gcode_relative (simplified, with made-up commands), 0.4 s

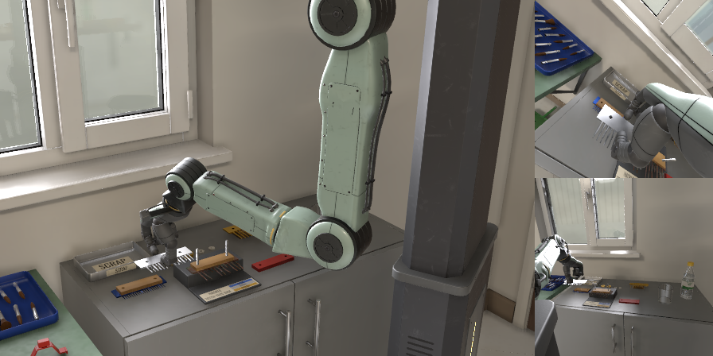R 525 -52 913, -5 -3 -100, 90 -44 -3, 16, tips 23 32 129, 23 79 131, 8 54 76, -13 52 67. Base. Camera -319 1050 1653, 43 -83 -36, -88 -47 2

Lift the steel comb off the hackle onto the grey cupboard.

G91 G1 X6.4 Y22.5 Z-64.2 A-0.1 B0.1 C0.1 S0.6
